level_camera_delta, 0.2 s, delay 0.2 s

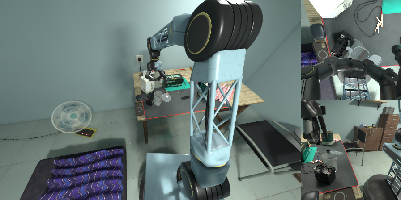R 37 513 679, 4 100 -3, 100 -4 6, 0, tips 0 -12 158, 30 94 176, 0 6 160, -30 94 176. Base. Head 2 48. Camera 1496, 0 74 67, 100 0 0

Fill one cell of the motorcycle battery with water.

R500514500t500503498i500501500m500495497r500502499 B500500500 E500500
